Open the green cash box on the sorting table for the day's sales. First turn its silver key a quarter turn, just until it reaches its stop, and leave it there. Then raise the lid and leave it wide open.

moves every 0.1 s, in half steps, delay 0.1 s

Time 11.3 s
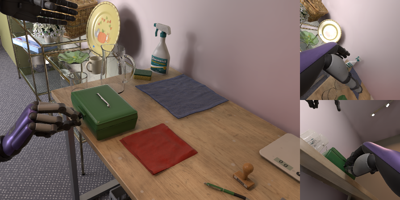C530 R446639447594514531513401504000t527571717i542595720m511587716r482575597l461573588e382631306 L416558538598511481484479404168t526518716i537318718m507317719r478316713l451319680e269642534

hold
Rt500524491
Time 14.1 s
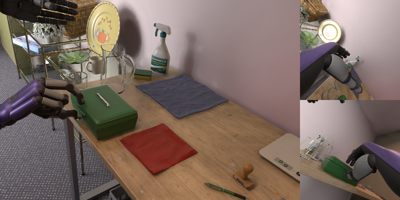C530 R445628455585543530540410514038t526550717i542614719m511614719r483570615l463568604e386627306 L416558538598511481484479404168t526518716i537318718m507317719r478316713l451319680e269642534

R508498504
R502498503500498500500
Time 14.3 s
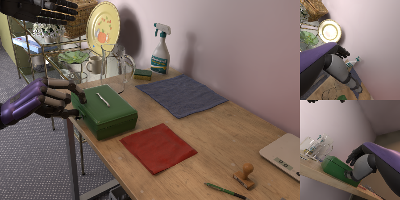C530 R447628456585543531540410515038t526550717i542614719m511614719r483570615l463568604e388625306 L416558538598511481484479404168t526518716i537318718m507317719r478316713l451319680e269642534

hold
R497494500
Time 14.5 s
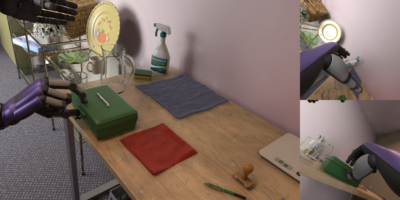C530 R447628456585543532540409515038t526550717i542614719m511614719r483570615l463568604e388625306 L416558538598511481484479404168t526518716i537318718m507317719r478316713l451319680e269642534

R497490500
R497484500
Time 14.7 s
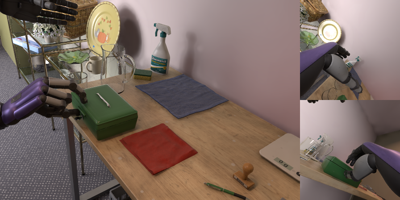C530 R447627456585543532540410515038t526550717i542614719m511614719r483570615l463568604e388625306 L416558538598511481484479404168t526518716i537318718m507317719r478316713l451319680e269642534

R498476501
R500468500
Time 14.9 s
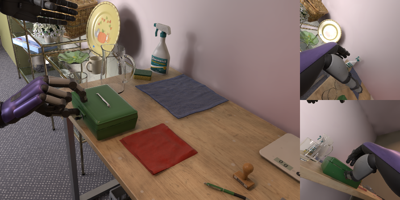C530 R447626456585543532540410515041t526547718i542614719m511614719r483570615l463568604e388625306 L416558538598511481484479404168t526518716i537318718m507317719r478316713l451319680e269642534

R501460502e515484506
R502456503t501504499e517482509
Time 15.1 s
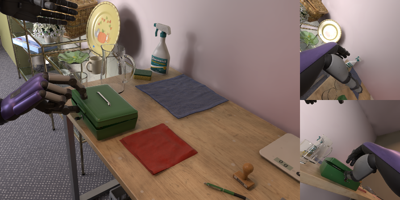C530 R447622456585543532540410515042t526547718i542614719m511614719r483570615l463568604e389624306 L416558538598511481484479404168t526518716i537318718m507317719r478316713l451319680e269642534

R508452507t501506499e517482512
R510450510t501506499e515482513
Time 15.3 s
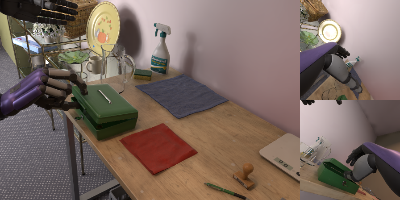C530 R448618457585543532540410515041t526547718i542614719m511614719r483570615l463568604e391622307 L416558538598511481484479404168t526518716i537318718m507317719r478316713l451319680e269642534

R513450513t501506499e515480516
R515450516e516478520
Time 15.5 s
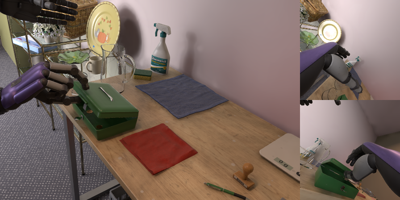C530 R449612458585543531540410515040t525549718i542614719m511614719r483570615l463568604e392621308 L416558538598511481484479404168t526518716i537318718m507317719r478316713l451319680e270642534

R519452521e516478523
R521456524t502503500e514478525
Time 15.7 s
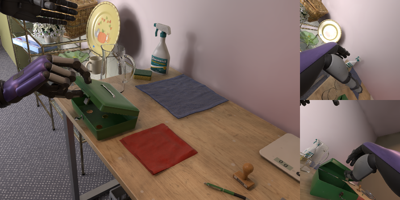C530 R451607460585543531540410515037t525551717i542614719m511614719r483570615l463568604e394618310 L416558538598511481484479404168t526518716i537318718m507317719r478316713l451319680e269642534

R523458530e513478530
R526462533e513478533
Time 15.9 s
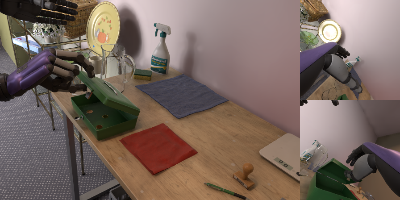C530 R454602463585543531540410515036t525552717i542614719m511614719r483570615l463568604e396616313 L416558538598511481484479404168t526518716i537318718m507317719r478316713l451319680e269642534

R530468535t503501500e512478534
R534468540e510476535
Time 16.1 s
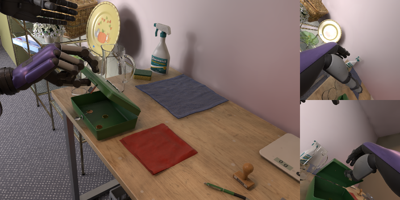C530 R458599467585543531540410515036t526552717i542614719m511614719r483570615l463568604e397613317 L416558538598511482484479404168t526518716i537318718m507317719r478316713l451319680e270642534

R540474542t502500500e510474538
R547480544e508474539
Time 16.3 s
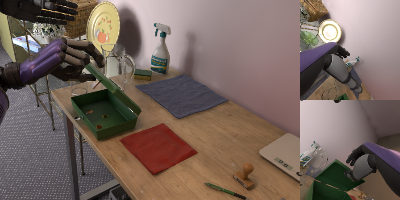C530 R462596472585543531540410515037t527552717i542614719m511614719r483570615l463568604e398611321 L416558538598511482484479404168t526518716i537318718m507317719r478316713l451319680e270642534

R548492541e504480535
R543500535t500500501e503484530
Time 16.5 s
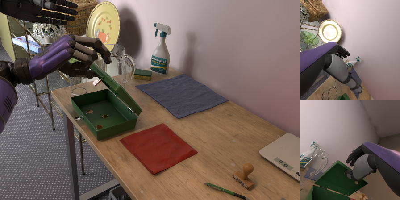C530 R468594477585543530540410515037t528551717i542614719m511614719r483570615l463568604e399608326 L416558538598511482484479404168t526518716i537318718m507317719r478316713l451319680e270642534

R537510527501498502500e501488524
R533514523500498503500t499499500
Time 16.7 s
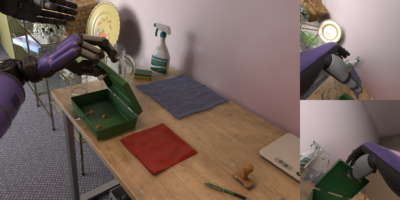C530 R473595481585543530541410515037t528551718i542614719m511614719r483570615l463568604e399606330 L416558538598511482484479404168t526518716i537318718m507317719r478316713l451319680e270642534

R529510518498498504500t499499500
R524508514498498507500
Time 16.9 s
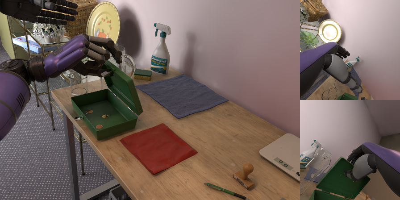C530 R476597483584545530542411516037t527551718i542614719m511614719r483570615l463568604e399605332 L416558538598511482484479404168t526518716i537318718m507317719r478316713l451319680e270642534

R521502514497498512500t499499500
R521496511494498518500
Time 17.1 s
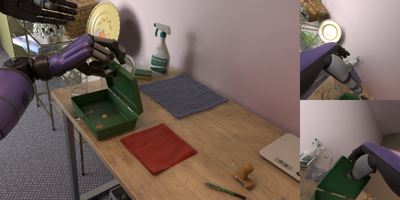C530 R479598485582549530545413517038t527550718i542614719m511614719r483570615l463568604e399604334 L416558538598511482484479404168t526518716i537318718m507317719r478316713l451319680e270642534

R521492511491498525500e513466523
R524492511491500530500e513460530
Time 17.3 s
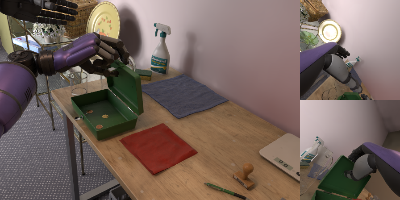C530 R482598487578556528552417520038t526550718i542614719m511614719r483570615l463568604e400602336 L416558538598511482484479404168t526518716i537318718m507317719r478316713l451319680e270642534

R523492513489500529500e512458534
R521496514490498526500e518446529
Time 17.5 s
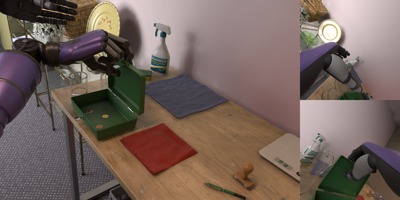C530 R485598488571566526562425523039t526550718i542614719m511615719r483570615l463568604e402597339 L416558538598511482484479404168t526518716i537318718m507317719r478316713l451319680e270642534

R521494511491500525500e523432526
R521494511493500523500e523424526
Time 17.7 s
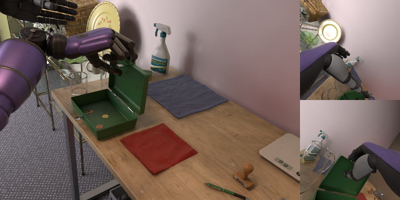C530 R487599490564573523569432526039t526550718i542614719m511615719r483570615l463568604e404591342 L416558538598511482484479404168t526518716i537318718m507317719r478316713l451319680e270642534

R519496511493498521500e522426521
R516496508495498519500e517434522
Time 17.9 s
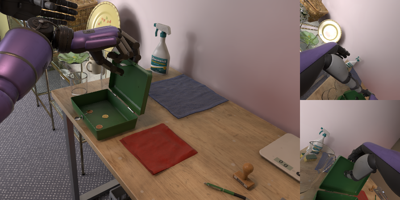C530 R489599492557580521575439528039t526550718i542614719m511615719r483570615l463568604e406583345 L416558538598511482484479404168t526518716i537318718m507317719r478316713l451319680e269642534

R512498503495500517500m501499500e509450521
R508498501496500511500m501498500e504462518
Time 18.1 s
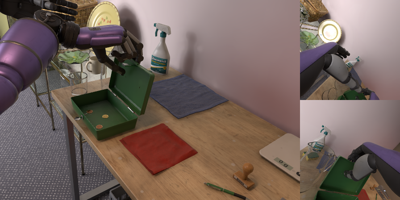C530 R491600493551584519579446529039t526550718i542614719m511615719r483570615l463568604e408575346 L416558538598511482484479404168t526518716i537318718m507317719r478316713l451319680e269642534

R506498501498500507500e501472514
Re502478509
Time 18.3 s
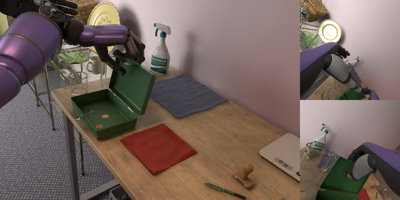C530 R492600493548586517581449530039t526550718i542614719m512615720r483570615l463568604e409570348 L416558538598511482484479404168t526518716i537318718m507317719r478316713l451319680e270642534

R500498497501500502500
R498498497m499499499
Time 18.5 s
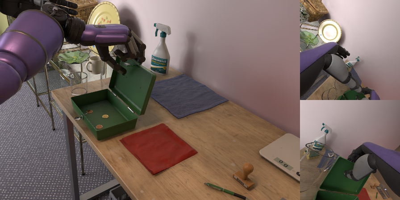C530 R492600493547587517581450530038t526550718i542614719m512614720r483570615l463568604e410567348 L416558538598511481484479404168t526518716i537318718m507317719r478316713l451319680e269642534

hold
hold
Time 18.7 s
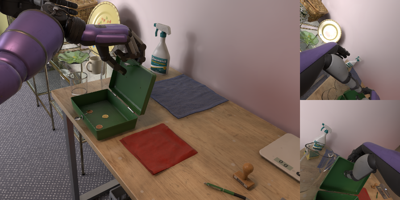C530 R492600493546587517581450530039t526550718i542614719m511614719r483570615l463568604e410567348 L416558538598511481484479404168t526518716i537318718m507317719r478316713l451319680e269642534

R499494498t500496500i500504501m499503500e497492512
R502490499t500487500i500512501m499513500e500480513
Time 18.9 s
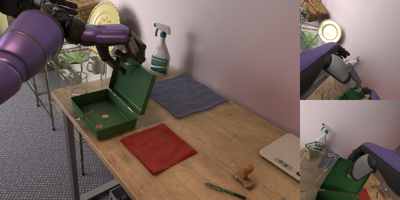C530 R492600493546587518581450530039t526550718i541615719m511615719r483570615l463568604e410567348 L416558538598511481484479404168t526518716i537318718m507317719r478316713l451319680e269642534

R504480502t500480500i500520500m499516499e501472514
R502472503t500476500i500523500m500524500e501468514
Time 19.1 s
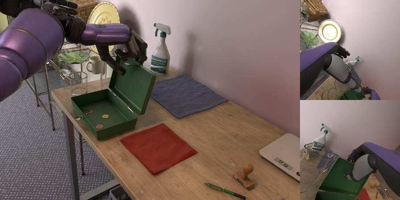C530 R493599493547587517581450530056t526541718i542623720m510623719r483570615l463568604e411565348 L416558538598511481484479404168t526518716i537318718m507317719r478316713l451319680e269642534

R500464503t500475499i500525499m501526500e503458513
R496458498t500474500i500525500m501527501e506444511
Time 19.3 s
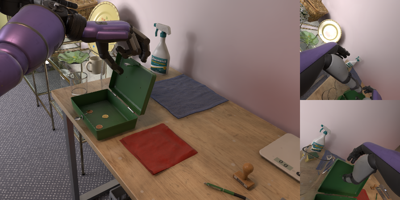C530 R493596494547587518581450530088t526525718i542639720m510638719r483570615l463568604e412561348 L416558538598511481484479404168t526518716i537318718m507317719r478316713l451319680e269642534

R486452488t500474500i500525500m501526500e510436500
R475448481t501478501i500522501m500525500e513430490
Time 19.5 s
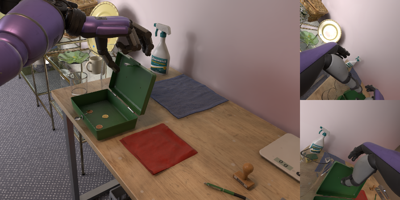C530 R493591494547586518581449530123t526508718i542657720m511657720r483570615l463568604e413554348 L416558538598511481484479404168t526518716i537318718m507317719r478316713l451319680e269642534

R461446472t500480499i500517500m500522500e512446483
R449444464t500487498e511466479
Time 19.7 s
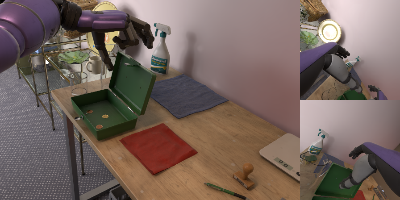C530 R490585491548586518580448529156t526491719i542673720m511674720r483570615l463568604e415546345 L416558538598511481484479404168t526518716i537318718m507317719r478316713l451319680e269642534

R441444460i500507498
R437444458t500497499e509476475
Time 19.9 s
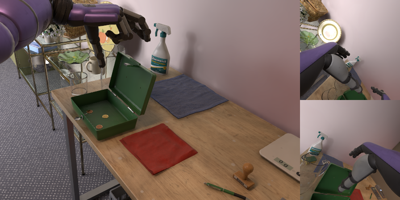C530 R484579487548585519580448529168t526483716i542679720m511682720r483570615l463568604e417542340 L416558538598511481484479404168t526518716i537318718m507317719r478316713l451319680e269642534

R437450458e507462477
R440452458e505464481
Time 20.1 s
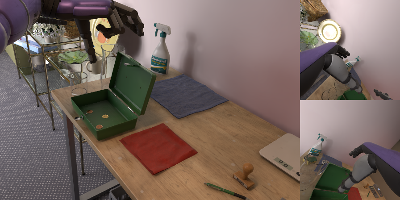C530 R477573482548585520580448529168t526482716i542680719m511683720r483570615l463568604e419539335 L416558538598511481484479404168t526518716i537318718m507317719r478316713l451319680e269642534

R445460462e503478488
R454468467e501486494
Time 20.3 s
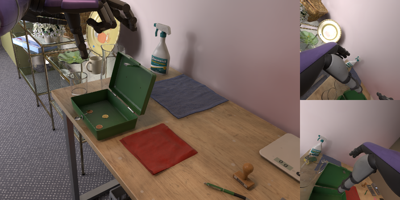C530 R470568478548585520580448529168t526481716i542680719m511683720r483570615l463568604e420534331 L416558538598511481484479404168t526518716i537318718m507317719r478316713l451319680e269642534

R466478479
R476484486
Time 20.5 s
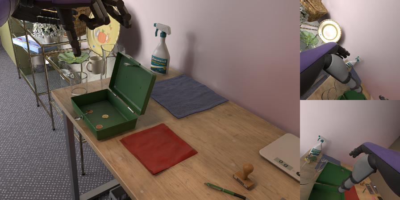C530 R466565474548586519580448529168t526481716i542680719m511683720r483570615l463568604e420532329 L416558538598510481484479404168t526518716i537318718m507317719r478316713l451319680e269642534

R485494491
hold
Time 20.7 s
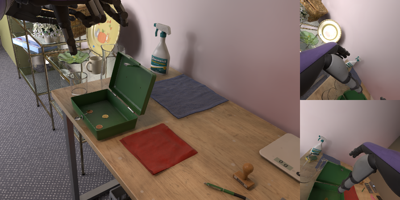C530 R464564473547586519581449530168t526481716i542680719m511683720r483570615l463568604e421531328 L416558538598511481484479404168t526518716i537318718m507317719r478316713l451319680e268641534

hold
hold
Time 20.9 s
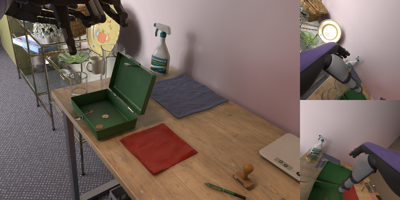C530 R464564473547587518581450530168t526481716i542680719m511683720r483570615l463568604e420530328 L416558538598511481484479404168t526518716i537318718m507317719r478316713l451319680e269642534

hold
hold
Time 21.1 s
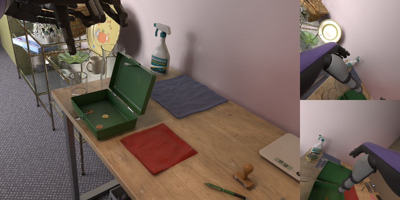C530 R464564473547587518581450530168t526481716i542680719m511683720r483570615l463568604e420530329 L416558538598511481484479404168t526518716i537318718m507317719r478316713l451319680e269642534

hold
hold
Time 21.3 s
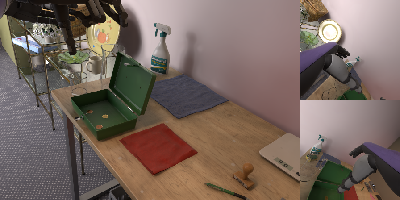C530 R464564473547587518581450530168t526481716i542680719m511683720r483570615l463568604e420530329 L416558538598511481484479404168t526518716i537318718m507317719r478316713l451319680e269642534

hold
hold
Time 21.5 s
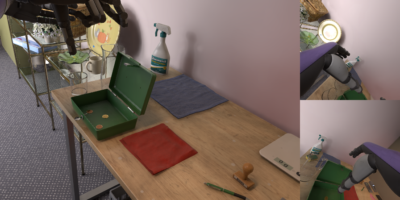C530 R464564473547587518581450530168t526481716i542680719m511683720r483570615l463568604e420530329 L416558538598511481484479404168t526518716i537318718m507317719r478316713l451319680e269642534

hold
hold
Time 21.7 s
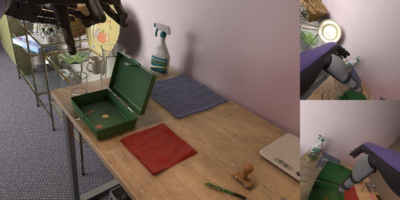C530 R464564473547587518581450530168t526481716i542680719m511683720r483570615l463568604e420530329 L416558538598511481484479404168t526518716i537318718m507317719r478316713l451319680e269642534

hold
hold
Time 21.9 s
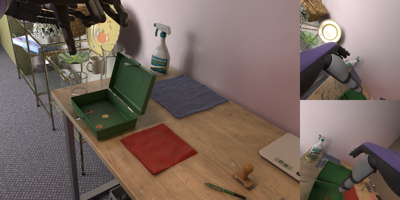C530 R464564473547587518581450530168t526481716i542680719m511683720r483570615l463568604e420530329 L416558538598511481484479404168t526518716i537318718m507317719r478316713l451319680e269642534

done
